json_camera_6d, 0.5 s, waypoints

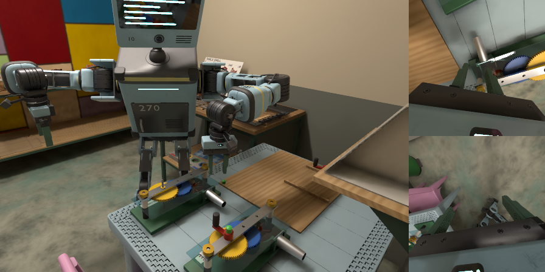R -568 5 900, -2 92 39, -65 -31 69, 110. L 45 117 866, -3 92 40, -99 4 -15, 38. Base. Camera 1308, 2 -92 -40
{"right": {"position": [-0.568, 0.005, 0.900], "rotation": [-0.758, 0.239, -0.606, -0.651, -0.310, 0.692], "gripper": 0.110}, "left": {"position": [0.045, 0.117, 0.866], "rotation": [0.154, 0.399, -0.904, -0.988, 0.035, -0.153], "gripper": 0.038}, "base": [0.000, 0.000, 0.000]}

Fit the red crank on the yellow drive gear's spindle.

{"right": {"position": [-0.568, 0.005, 0.900], "rotation": [-0.758, 0.238, -0.607, -0.651, -0.311, 0.692], "gripper": 0.110}, "left": {"position": [0.224, 0.108, 0.953], "rotation": [0.498, 0.362, -0.788, -0.867, 0.175, -0.467], "gripper": 0.038}, "base": [0.000, 0.000, 0.000]}
